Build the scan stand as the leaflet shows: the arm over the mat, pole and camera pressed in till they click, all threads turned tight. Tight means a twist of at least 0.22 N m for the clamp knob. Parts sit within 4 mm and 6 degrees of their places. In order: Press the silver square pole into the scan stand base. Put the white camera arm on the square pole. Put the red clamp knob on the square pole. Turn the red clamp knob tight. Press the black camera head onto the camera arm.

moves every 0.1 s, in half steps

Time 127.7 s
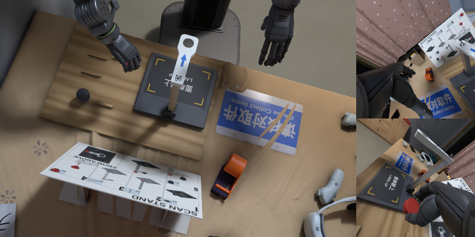C571 R486740372500600500581500441030t513516604i518560605m503558605r489553602l477554592e448666449 L572692362500600500509500600081t513510603i518411604m503410605r489410602l476412586e646631408

R563388459500524500500
R563390459500524498500e514446468
R563390457498524498500e520446466
R563392457498524500500e526442462
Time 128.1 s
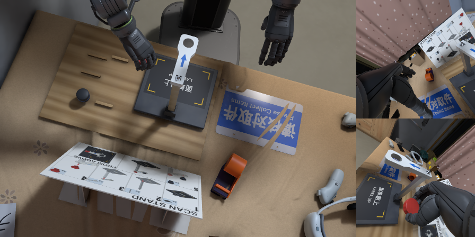C571 R496723365500600500572500431030t513516604i518560605m503558605r489553602l477554592e451656444 L572692362500600500509500600081t513510603i518411604m503410605r489410602l476412586e646631408

R565396455500526500500
R567400455500528500500
R569408453500530500500
R569420453498532500500t501515497i499489498m500494498
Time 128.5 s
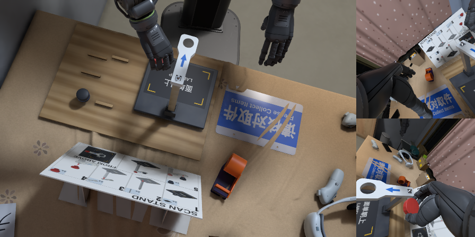C571 R509702355500600500558500419030t513516604i518560605m503558605r489553602l477554592e457646437 L572692362500600500509500600081t513510603i518411604m503410605r489410602l476412586e646631408

R567446455498532500500e557456451
R559474461498528500500t501517496e555468455
R542504473498518500500t501520495i499488497m501493498
R524522486t501522494i499486496
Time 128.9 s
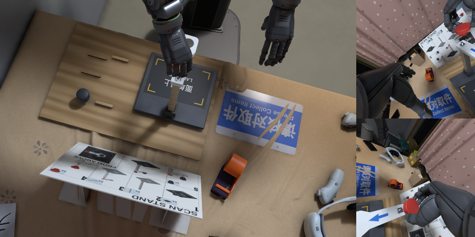C571 R519696348500600500543500410030t513516604i517560606m503558605r489553602l477554592e466640429 L572692362500600500509500600081t513510603i518411604m503410605r489410602l476412586e646631408

R510524496t501519495i499487497
Rt501516497i500490498m500494498
R500504502
hold
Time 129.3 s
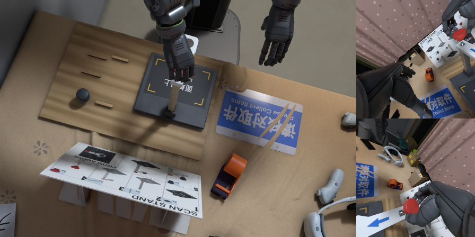C571 R521699347500600499542499409031t513516604i518560606m503558605r489553602l477554592e467641428 L572692362500600500509500600081t513510603i518411604m503410605r489410602l476412586e646631408

Rm501494498
hold
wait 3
R500500504
hold
